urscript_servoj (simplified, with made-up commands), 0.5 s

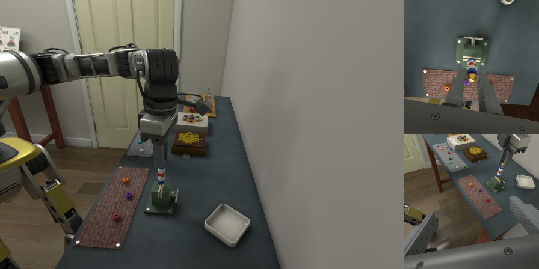R joints 54 63 -15 114 -56 84 -45, 376 -191 272, 15 84 -52, 96 -1 27, 110. L joints 100 15 -87 57 -85 100 59, 559 102 145, 0 0 -100, 27 -96 0, 20. Torso joints 394. Camera 789 -239 442, -32 81 -48, 91 41 9
right: servoj([0.9363, 1.0921, -0.2560, 1.9847, -0.9830, 1.4643, -0.7867])
right: rq_move(0)
left: servoj([1.7534, 0.2623, -1.5221, 0.9974, -1.4752, 1.7429, 1.0230])
left: rq_move(209)
set_torso([0.394])

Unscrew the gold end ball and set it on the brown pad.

left: servoj([1.7409, 0.2585, -1.4959, 0.9916, -1.4940, 1.7574, -0.0815])
